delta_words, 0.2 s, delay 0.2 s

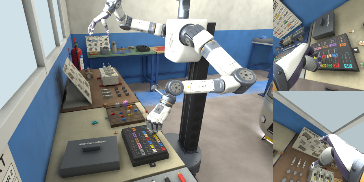R -241 91 1171, 0 100 0, -98 0 -19, 96, tips 15 -12 123, 21 106 124, 4 106 125, -13 107 122, -28 104 102. L 77 476 638, 0 100 1, 75 0 66, 0, tips 15 -36 124, 17 -53 124, 7 -45 63, -10 -42 56, -22 -41 51. Base. Camera 1352, 0 39 92, 100 0 0

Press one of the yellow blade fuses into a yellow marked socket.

R right 0t500500500 L right 32 up 6 near 55 ccw 14t501493498i501507497m500500500r500500500l500500500 B500500500
